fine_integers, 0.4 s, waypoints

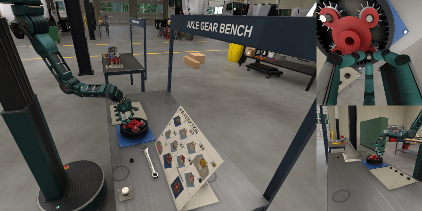R 479 -199 99, 0 0 -100, -96 -26 0, 22, tips 0 -19 151, 16 9 151, -17 10 152. Base. Camera 400 -1092 708, 28 83 -49, 95 -31 2
47916,-19857,9857,24957,-19048,-30,2162,0,-1884,15127,1645,950,15106,-1689,975,15164,0,0,0

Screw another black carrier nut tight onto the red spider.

47980,-19940,9867,30852,-5313,322,2593,0,-2146,15249,1892,1048,15204,-1832,1100,15264,8,0,-2
